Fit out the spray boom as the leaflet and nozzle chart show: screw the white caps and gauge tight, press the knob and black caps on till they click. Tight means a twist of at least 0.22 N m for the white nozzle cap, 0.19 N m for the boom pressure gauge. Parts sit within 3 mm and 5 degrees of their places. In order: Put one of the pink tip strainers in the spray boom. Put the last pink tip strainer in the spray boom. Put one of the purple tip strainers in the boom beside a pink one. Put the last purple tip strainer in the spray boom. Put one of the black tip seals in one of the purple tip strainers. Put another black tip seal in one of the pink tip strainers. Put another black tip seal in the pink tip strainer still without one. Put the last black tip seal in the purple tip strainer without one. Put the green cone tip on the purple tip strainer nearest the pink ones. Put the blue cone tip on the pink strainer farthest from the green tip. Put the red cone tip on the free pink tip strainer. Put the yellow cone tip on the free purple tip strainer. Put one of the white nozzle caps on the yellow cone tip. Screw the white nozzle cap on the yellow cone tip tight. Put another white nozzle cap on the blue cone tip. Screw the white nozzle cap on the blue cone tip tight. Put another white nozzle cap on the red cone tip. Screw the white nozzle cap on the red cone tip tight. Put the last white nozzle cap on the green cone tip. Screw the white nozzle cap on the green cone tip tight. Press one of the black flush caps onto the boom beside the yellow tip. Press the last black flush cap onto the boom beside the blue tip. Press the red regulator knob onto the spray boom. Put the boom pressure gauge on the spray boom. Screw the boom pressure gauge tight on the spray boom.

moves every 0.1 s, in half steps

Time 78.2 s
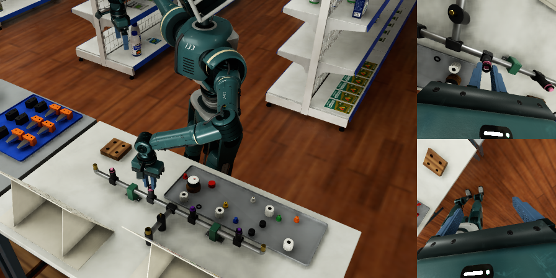C540 R403729686500600500457500590110e427681756 L448794525500600500407500537020e517713518

L500514500
hold
hold
hold
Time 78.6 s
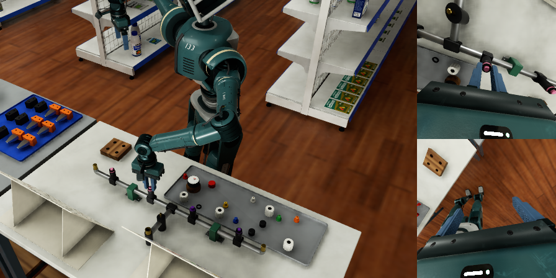C540 R403729686500600500457500590110e427681756 L448796525501600500407501537020e516713518

L502500499500498500515
L500500500500498500511
L500500500
hold
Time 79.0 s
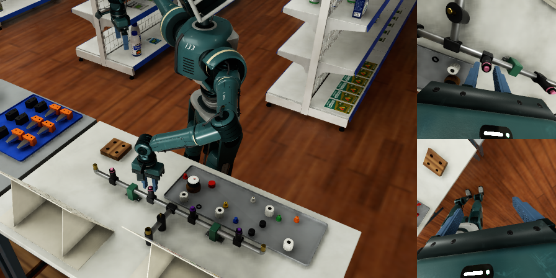C540 R403729686500600500457500590110e427681756 L448796525501600500407500536031e516713518

L500494500
L500480500
L508466498500498500500
L522460498500494500500
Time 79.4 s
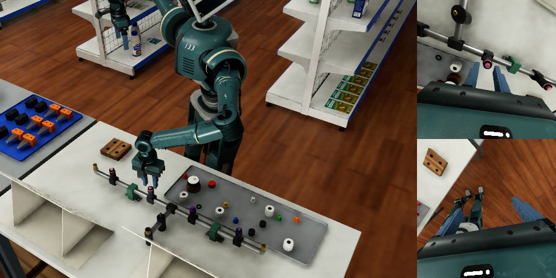C540 R403729686500600500457500590110e427681756 L449791525501600500406501535031e518712518

L547470498500490500500
L576488496500488500500
L596510495500488500500
L602528496500488500500
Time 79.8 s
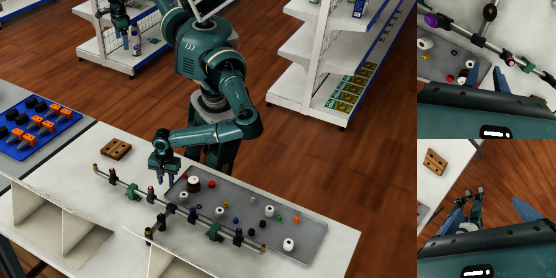C540 R403729686500600500457500590110e427681756 L466790524500600500404500527031e535712519

L598542497500488500500
L594552496500488500500
L590560495500490500500
L582568497500490500500
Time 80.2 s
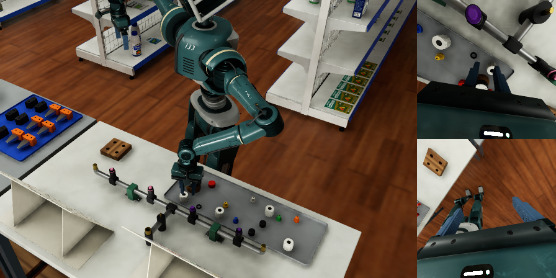C540 R403729686500600500457500590110e427681756 L486802523500600500402500519031e552714525

L564570498500488500500
L541568497500488500500
L520554499500492500500
L509534502500496500500
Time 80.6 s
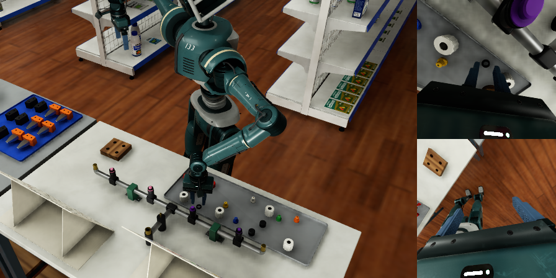C540 R403729686500600500457500590110e427681756 L494815523500600500401500512031e554714526

L502516501
L498506501
hold
hold
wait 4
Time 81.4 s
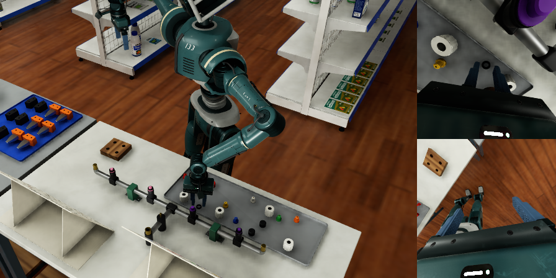C540 R403729686500600500457500590110e427681756 L494816523500600500401500512031e552715526

L501510502
L501520504
L501522504
L501518502
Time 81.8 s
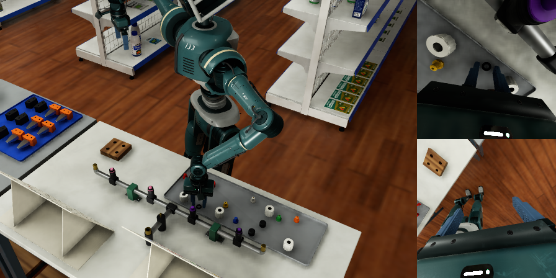C540 R403729686500600500457500590110e427681756 L494819524500600500401500512031e550715525

hold
hold
L500500500
L500500500500500500485
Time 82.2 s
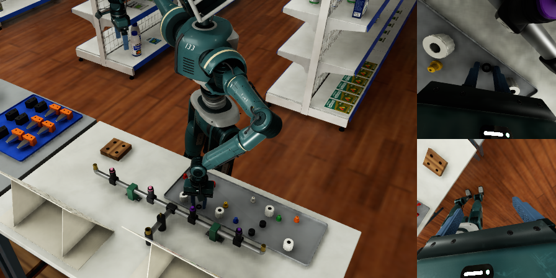C540 R403729686500600500457500590110e427681756 L494820524500600500401500512031e550715524

hold
hold
hold
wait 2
L500490500
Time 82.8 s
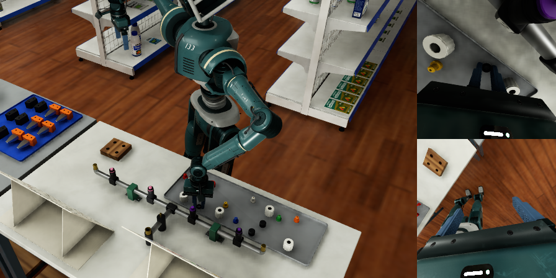C540 R403729686500600500457500590110e427681756 L494820524500600500401500512020e550715524

L500474500
L499450498500498500500
L498428494499496498500
L496414485499494498500
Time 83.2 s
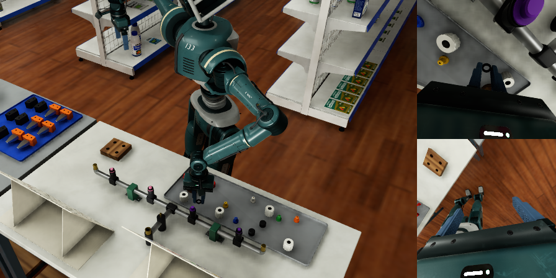C540 R403729686500600500457500590110e427681756 L494810523500600500401500510020e556714527

L495408472500492500500
L491412457500492500500
L488420439500492500500
L484440424502492499500
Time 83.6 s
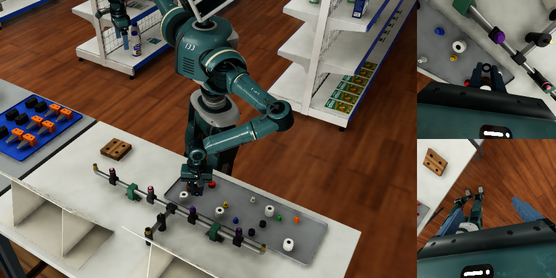C540 R403729686500600500457500590110e427681756 L492792515500600500400500504020e561712531

L482462416499490498500
L484488426499492498500
L490510447500492500500
L494520470498494501500
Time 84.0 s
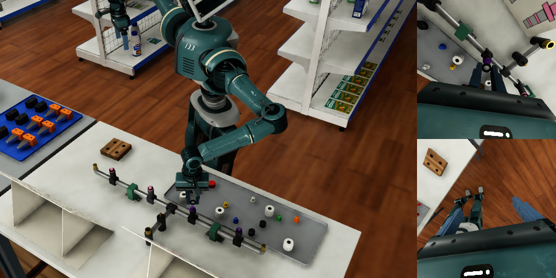C540 R403729686500600500457500590110e427681756 L489788500500600501400500498020e555713527

L496518486498496501500
L499510496
L500504500500498500500
hold
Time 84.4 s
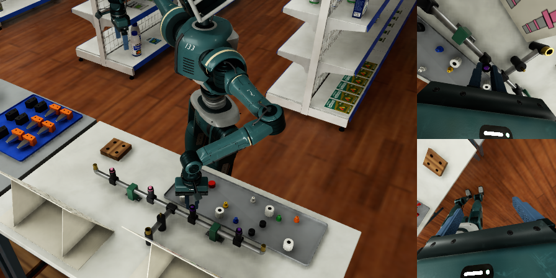C540 R403729686500600500457500590110e427681756 L489790498500600500400500496020e554713526

hold
hold
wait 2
L501506510
L501512520
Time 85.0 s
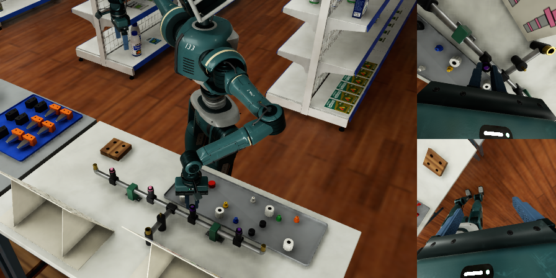C540 R403729686500600500457500590110e427681756 L489791500500600500400500496020e554713527

L503518518
L500520508
L499520502
L500516500
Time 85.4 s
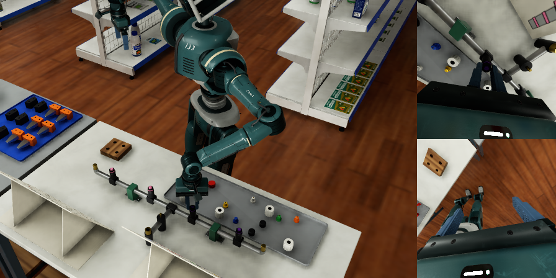C540 R403729686500600500457500590110e427681756 L489795501500600500400500496020e554713526

L500510500
hold
hold
hold
L500500500500500500515
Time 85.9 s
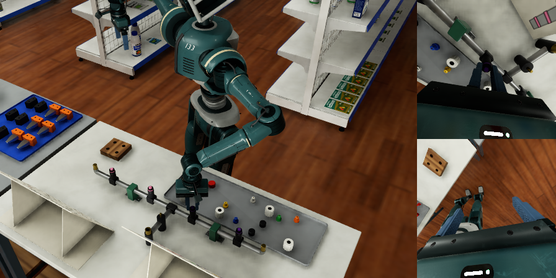C540 R403729686500600500457500590110e427681756 L489796501500600500400500496020e553713526

L500500500500500500511
hold
hold
L500492500
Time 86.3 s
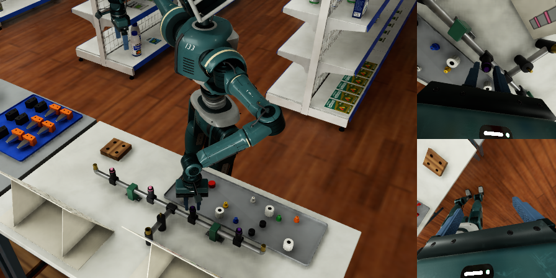C540 R403729686500600500457500590110e427681756 L489796501500600500400500496031e553713526

L500478500
L513470501500498500495
L532470504500496500500
Re501500502 L559478505500494500500e557502535
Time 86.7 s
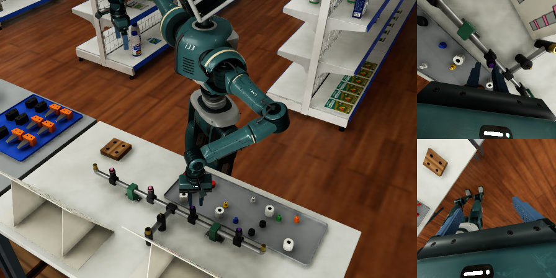C540 R403729686500600500457500590110e427681756 L494790502500600500400500494026e558712528

L587490508500494500500e574504551
L604502510500494500500e578498560
L613512511500494500500e573494565
L610516510500494500500e565494567
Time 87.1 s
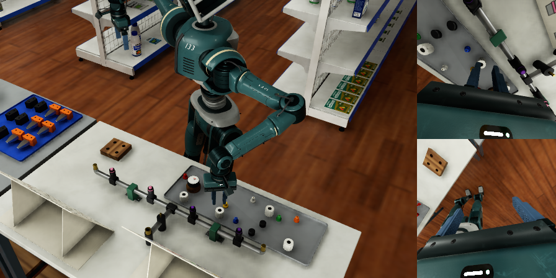C540 R403729686500600500457500590110e427681756 L516791504500600500401500489026e573712541

L610520510500492500500e557490568
L608522509500492500500e548492564
L606526511499494498500e541496562
L608528511499494498500e534498557
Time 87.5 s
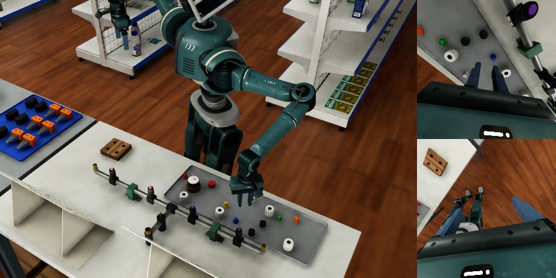C540 R403729686500600500457500590110e427681756 L539797507500600500401500484026e584711555

L606530509500494500500e528496552
L604534510500494500500e522500546
L604540510500494500500e520508542
L593542508500492500500
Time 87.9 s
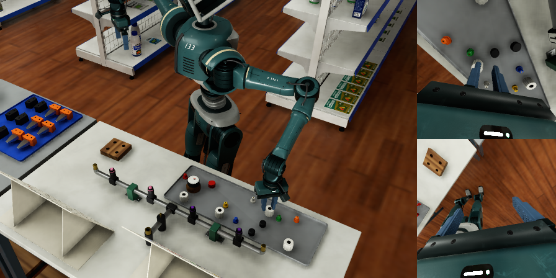C540 R403729686500600500457500590110e427680757 L561805509500600500402500479026e590711566

L574544507500492500500e505502511
L549538504499494498500e498494492
L525526502499496498500e495496489
L511514501
